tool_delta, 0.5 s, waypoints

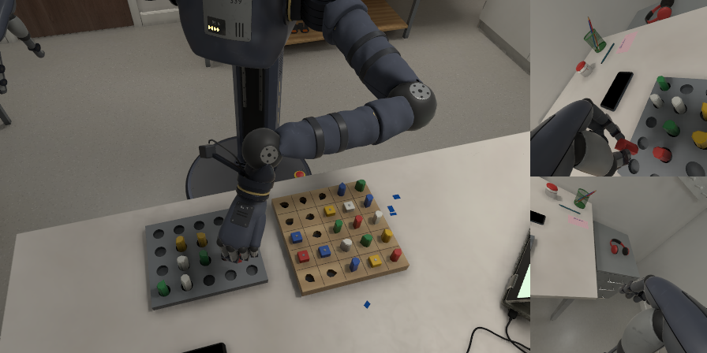R -473 464 638, 0 100 0, -30 0 -95, 96, tips 15 -12 123, 21 106 124, 4 106 125, -13 107 122, -28 104 102. L -50 687 364, 0 100 0, 37 0 93, 3, tips 15 -33 124, 16 -59 126, 6 -44 68, -10 -40 60, -21 -41 54. Camera 1526, 1 78 63, 100 -1 0

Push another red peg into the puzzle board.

R500500500 L472562490500500541497t501485496i502513495m500500496r500499497l500499497
